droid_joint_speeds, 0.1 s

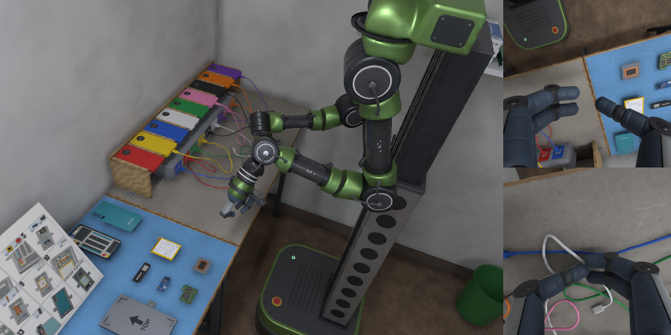R joints -30 -2 89 -38 -107 -60, 410 -116 19, 7 -4 -100, 6 100 -3, 0, tips 0 -6 131, 12 6 131, -12 5 131. L joints 12 -26 133 -33 -81 -123, 328 332 162, 8 1 -100, 34 94 3, 18, tips 0 18 129, 12 -17 131, -12 -17 131. Torso joints 788. Base. Camera 76 1048 1063, 22 -70 -68, -92 -37 9

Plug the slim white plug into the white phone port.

[0.00, 0.00, 0.00, 0.00, 0.00, 0.00, 1.00, 0.000, 0.000, 0.000, 0.000, 0.000, 0.000, 0.000, 0.000, 0.000, 0.00, 0.00, 0.00, 0.00, 0.00, 0.00, 0.85, 0.000, 0.000, 0.000, 0.000, 0.000, 0.000, 0.000, 0.000, 0.000, 0.000, 0.000, 0.000, 0.00]
